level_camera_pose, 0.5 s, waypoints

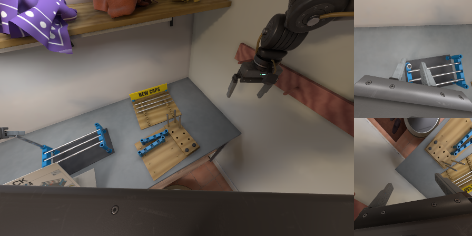R 265 333 345, 0 100 0, -100 0 2, 110. L -769 515 263, -9 87 49, 98 -1 19, 37. Base. Head 1 54. Camera 774, 0 82 57, 100 0 0
R566583336500600500400500502110 L308629316491587549598499519037 B500500500 E500500

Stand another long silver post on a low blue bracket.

L339626323496585552600500507037
